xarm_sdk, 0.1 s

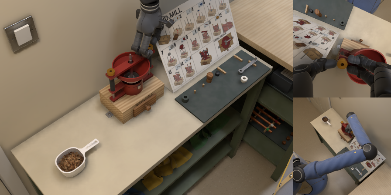R 746 -280 216, 0 0 -100, -6 100 0, 27, tips 0 -26 158, 15 24 160, -15 24 160. Base. Camera 243 515 1095, 34 -53 -78, -84 -55 0
arm.set_servo_cartesian([745.7, -279.8, 216.4, -179.8, 0.0, -176.7])
arm.set_gripper_position(151)
arm.move_thumb(0.0, -25.6, 158.5)
arm.move_index(15.2, 23.8, 160.1)
arm.move_middle(-15.2, 24.0, 160.1)
base.move(0.0, 0.0, 0.0)

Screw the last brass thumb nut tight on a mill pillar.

arm.set_servo_cartesian([745.4, -280.6, 215.9, -179.8, 0.0, -176.7])
arm.move_thumb(0.0, -25.5, 158.5)
arm.move_index(15.2, 23.9, 160.1)
arm.move_middle(-15.2, 24.3, 160.2)
